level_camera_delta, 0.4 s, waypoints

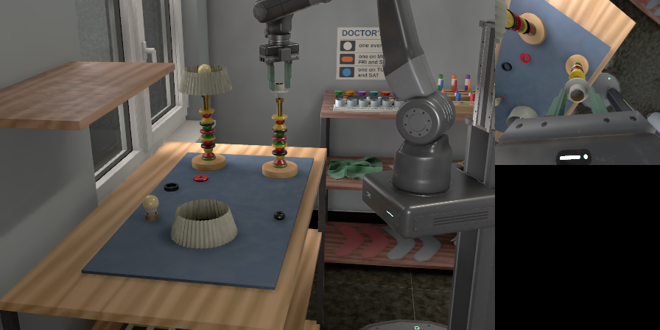R 87 408 1815, 1 100 0, 91 0 41, 41. Base. Camera 699, -1 34 94, 100 2 0

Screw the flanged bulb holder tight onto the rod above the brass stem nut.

R501501500500468500500 B500500500
